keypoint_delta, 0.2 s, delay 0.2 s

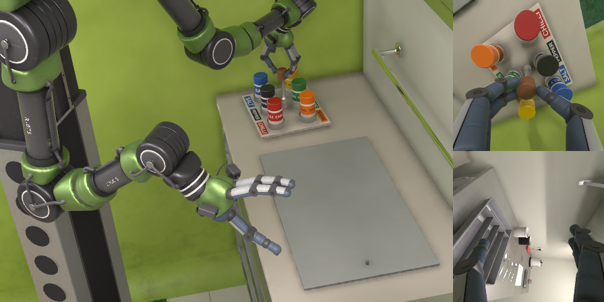R 4 841 1000, 91 20 -36, 19 -98 -8, 126, tips 0 -75 146, 12 74 147, -12 74 147. L 52 1099 1994, 0 100 1, -92 0 40, 25, tips 0 20 142, 12 -22 146, -12 -22 145. Base. Camera 1246, -6 57 82, 99 10 0

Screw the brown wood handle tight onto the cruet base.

R500500500500500500500500500i500500500m500500500 L501500500501499494494499504t500499501i500504499m500504499 B500500500
